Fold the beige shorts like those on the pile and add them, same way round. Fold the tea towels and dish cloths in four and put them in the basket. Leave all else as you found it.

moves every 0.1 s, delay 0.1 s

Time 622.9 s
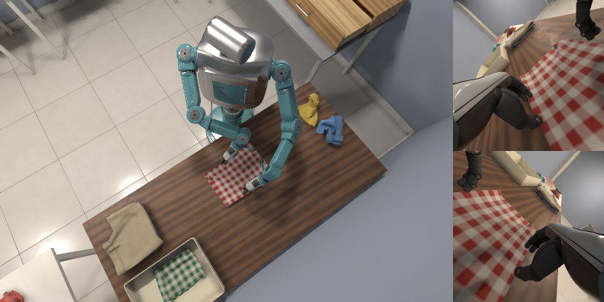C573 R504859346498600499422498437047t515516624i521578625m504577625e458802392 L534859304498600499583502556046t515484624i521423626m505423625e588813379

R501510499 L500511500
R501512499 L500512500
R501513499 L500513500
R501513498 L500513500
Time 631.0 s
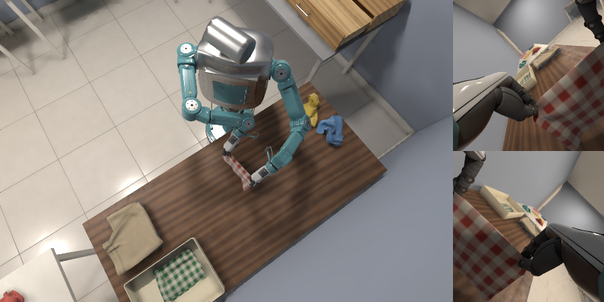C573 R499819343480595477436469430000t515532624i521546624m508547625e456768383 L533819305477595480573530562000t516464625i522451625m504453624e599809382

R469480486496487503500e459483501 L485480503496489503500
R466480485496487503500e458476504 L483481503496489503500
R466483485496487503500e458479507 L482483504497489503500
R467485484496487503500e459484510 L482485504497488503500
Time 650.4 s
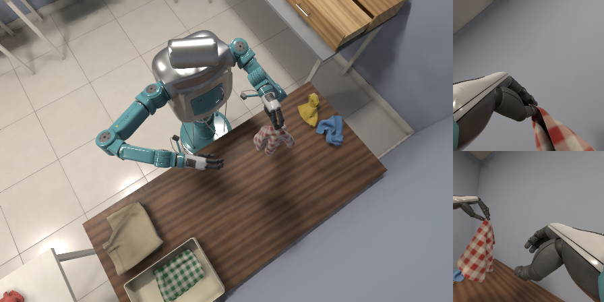C573 R488755318574559532565447446045t515517624i521577625m504576625e371758337 L551734347532561428475579556000t514463624i522452625m504452624e563786413

R501521499519494496500 L500498500
R502522499518494497500 L500498500
R502523499518494497500 L500497500
R501524499519494497500e506524497 L500497500
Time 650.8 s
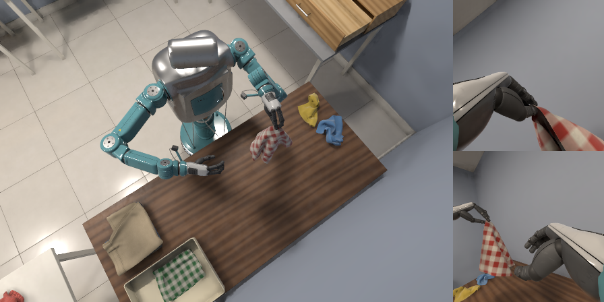C573 R489763318573543553568459439045t515517624i521577625m504576625e372766336 L551734347532561427475579556000t514463624i522452625m504452624e563786413

R502525499519494497500e509530497 L500497501499501499500
R503526500519494497500e510532498 L500497501
R503526501519494497500e510532500 L501497500
R503527501519494497500e512533501 L501496500
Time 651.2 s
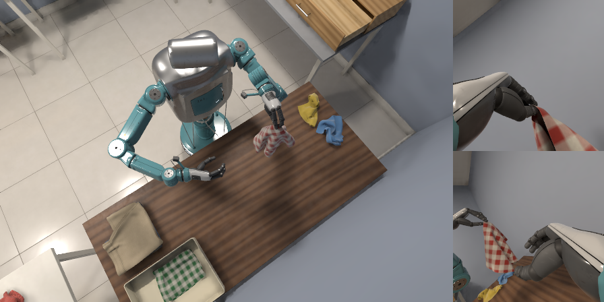C573 R489773319569523568572474436045t515517624i521577625m504576625e376777335 L551732348532560427476580555000t514463624i522452625m504452624e564785413

R504527501518494496500e513534503 L500496500
R505528502518494496500e514535505 L500496500499501500500
R506529503519494497500e516536507 L500495500
R507530503519494497500e518537509 L500495501
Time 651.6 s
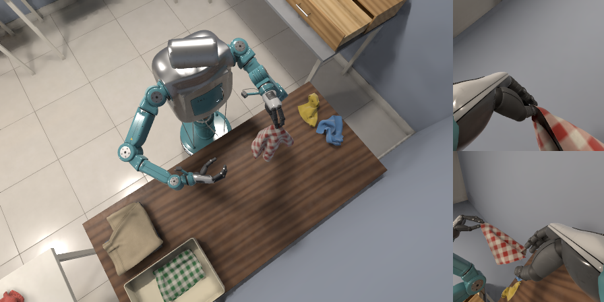C573 R491784320563500578577487437045t515517624i521577625m504576625e381791336 L551731347531560426477580555000t514463624i522452625m504452624e564784413

R508530504518494497500e520537511 L500495501e503494501
R508531505518494497500e521537514 L500495500500501500500e506493503
R509532506519494497500e523536516 L501494500e507492505
R510531507518494497500e524534518 L500495500499501500500e507492504
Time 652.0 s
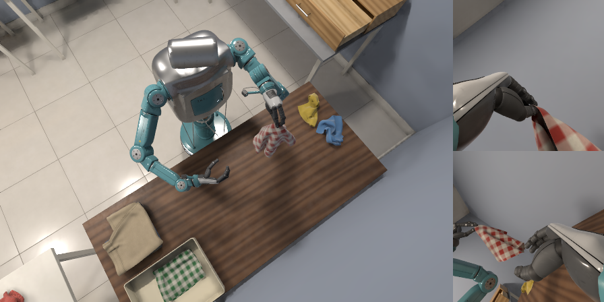C573 R494796322556475579582500443045t515517624i521577625m504576625e389807340 L551729347531559426477580555000t514463624i522452625m504452624e565782413

R509525506515495498500e522527516 L500495501
R507518505511497498500e517520513
R504510502e509510508 L500498500
R501504501
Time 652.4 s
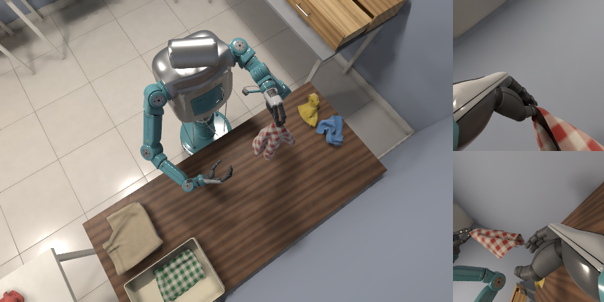C573 R497805324550458576586508449045t515517624i521577625m504576625e398819347 L551727348530559425477581554000t514463624i522452625m504452624e567780414

R500500500500500500500
hold
hold
hold
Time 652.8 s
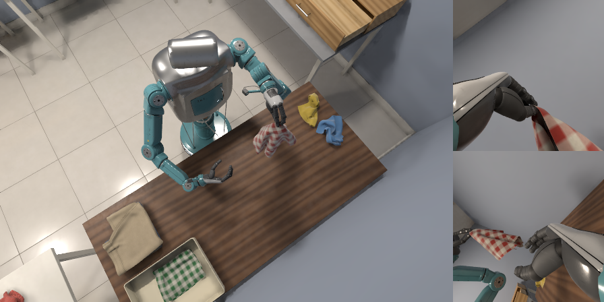C573 R497805324549458576586508449045t515517624i521577625m504576625e399820348 L551727348530559425477581554000t514463624i522452625m504452624e567779414

hold
L499500500
hold
hold
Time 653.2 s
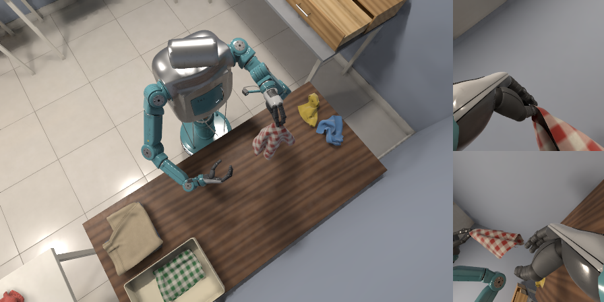C573 R497805324550458576586508449045t515517624i521577625m504576625e399820348 L551727348530559425477581554000t514463624i522452625m504452624e567780414

hold
hold
hold
hold
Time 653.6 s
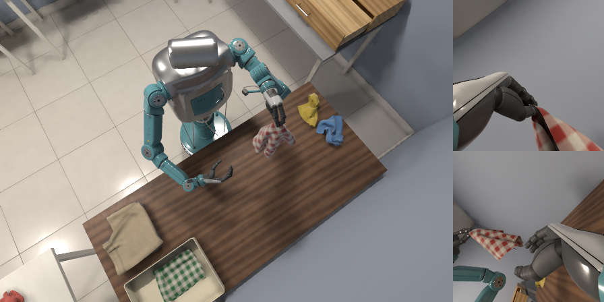C573 R497805324550458576586508449045t515517624i521577625m504576625e399820348 L551727348530559425477581554000t514463624i522452625m504452624e566780414

hold
hold
hold
hold
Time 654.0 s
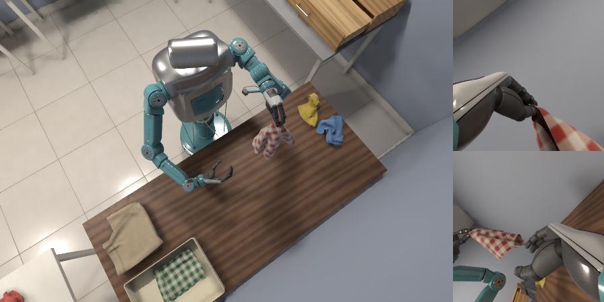C573 R497805324550458576586508449045t515517624i521577625m504576625e399820348 L551727348530559425477581554000t514463624i522452625m504452624e567780414

hold
hold
hold
hold
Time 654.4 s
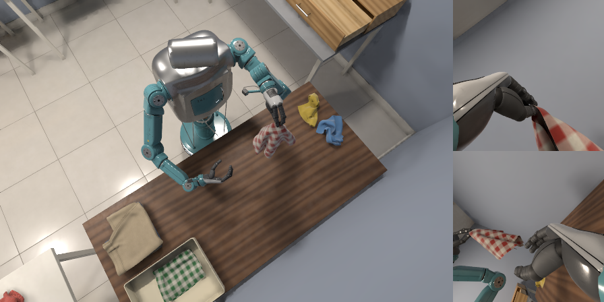C573 R497805324550458576586508449045t515517624i521577625m504576625e399820348 L551727348530559425477581554000t514463624i522452625m504452624e567780414

hold
hold
hold
hold
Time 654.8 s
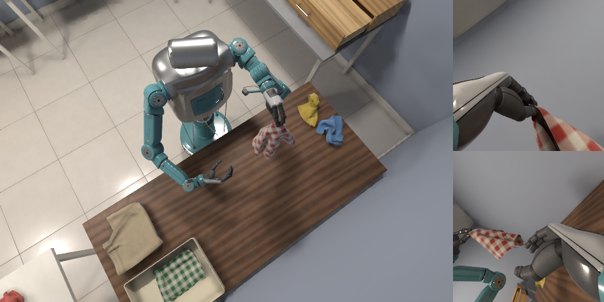C573 R497805324550458576586508449045t515517624i521577625m504576625e399820348 L551727348530559425477581554000t514463624i522452625m504452624e567780414

hold
hold
hold
hold
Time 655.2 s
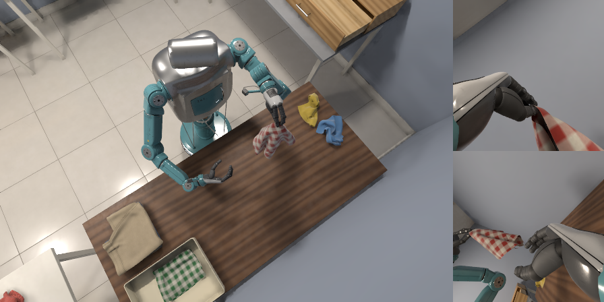C573 R497805324550458576586508449045t515517624i521577625m504576625e399820348 L551727348530559425477581554000t514463624i522452625m504452624e567780414

hold
hold
hold
hold
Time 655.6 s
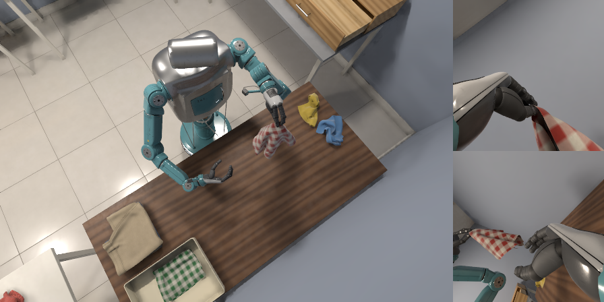C573 R497805324550458576586508449045t515517624i521577625m504576625e399820348 L551727348530559425477581554000t514463624i522452625m504452624e567780414

hold
hold
hold
hold
hold
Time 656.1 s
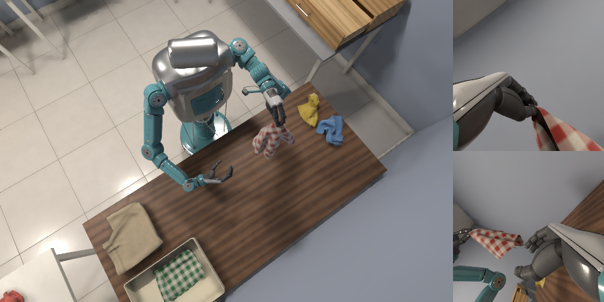C573 R497805324550458576586508449045t515517624i521577625m504576625e399820348 L551727348530559425477581554000t514463624i522452625m504452624e567780414

hold
hold
hold
hold
R508501504500504499500t500504500i500497500m500497500e503508508
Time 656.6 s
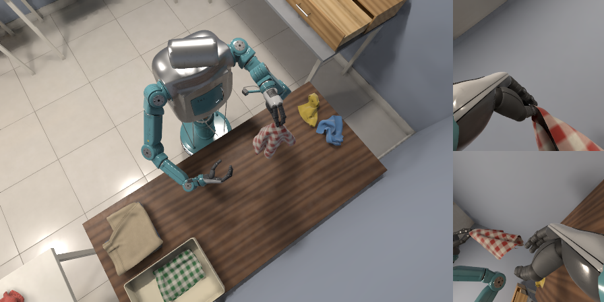C573 R497805324550458576586508449045t515517624i521577625m504576625e399820348 L551727348530559425477581554000t514463624i522452625m504452624e567780414

R517502509500508498500i500498500m500499500e508517516
R525503514501511497500t500512498i500493499m500497499e512523524
R530503516501514497500t500502500i500497500m500498500e515523527
R532503517501516496500t500507499i500495500m500497500e517521528
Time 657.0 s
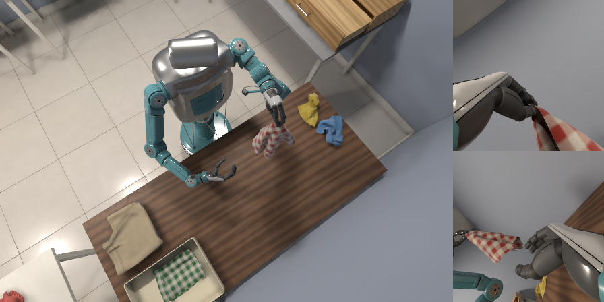C573 R503806327556456571580507441038t515522624i521574625m504575625e402826354 L551727348530559425477581554000t514463624i522452625m504452624e567780414

R532504518500516496500t500496501i500501501m500500501e521520530
R533504518500516496500m500499501e525519533
R533504518501516496500
R533504518501515496500
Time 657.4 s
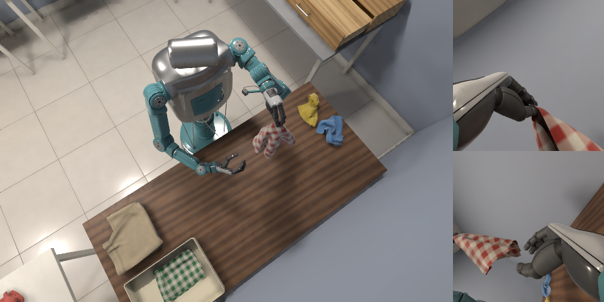C573 R517807334568452556565503424034t515523624i521572626m504573625e411834366 L551727348530559425477581554000t514463624i522452625m504452624e566779414

R532504517501515497500
R527503514501513497500
R519503510500509498500e523503526
R510501506500505499500e511501511
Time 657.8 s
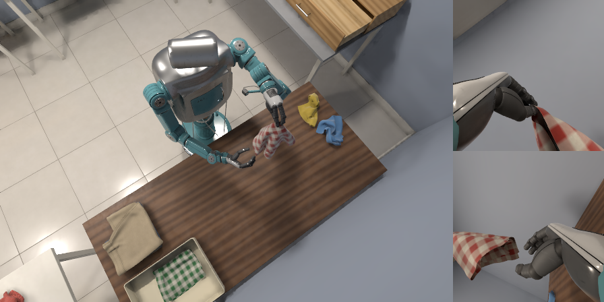C573 R531809340575448540548501412036t515521624i521573626m504572626e425839383 L551727348530559425477581554000t514463624i522452625m504452624e566779414

Re503500503
hold
hold
hold
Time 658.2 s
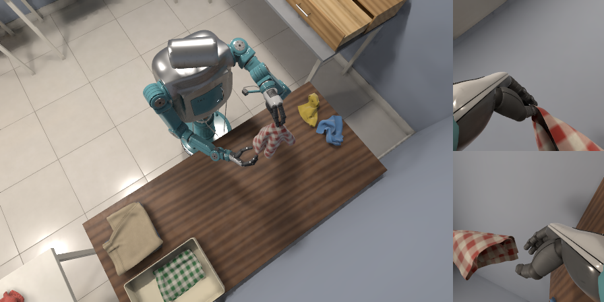C573 R533809341577447537544500410036t515521624i521573626m504572626e428839386 L551727347530559425477581554000t514463624i522452625m504452624e566779414

hold
hold
hold
Re498500495
Re495500491
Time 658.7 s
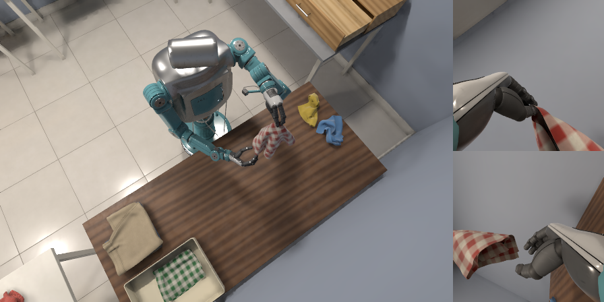C573 R533809341576447537544500410036t515521624i521573626m504572626e428839386 L551727348530559425477581554000t514463624i522452625m504452624e566779414

Re494499489
Rt500501500i500498500m500498500e494498489
R502499500501500498500t500502500
R505496500502500496500t500509499i500493499m500496499
